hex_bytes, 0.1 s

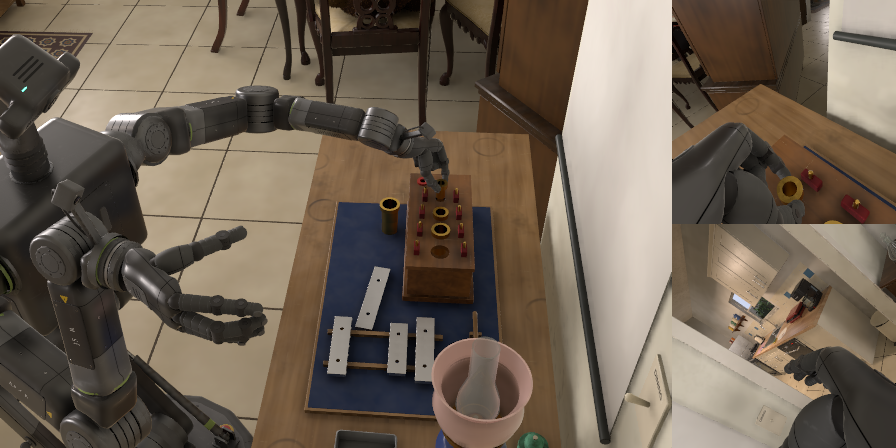R -130 603 570, 97 -2 23, 23 8 -97, 96, tips 15 -12 123, 21 106 124, 4 106 125, -13 107 122, -28 104 102. L 182 1068 1264, 35 90 -25, -56 -2 -83, 13, tips 16 -26 124, 15 -63 125, 7 -45 63, -10 -43 56, -22 -42 51. Base. Camera 1233, -3 68 73, 100 5 0

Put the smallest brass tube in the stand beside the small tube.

8008008008008008000008008008008008008008008008008008008008008008007F080481F800800800FFF800800800800800800800800800800800800800800800800800800
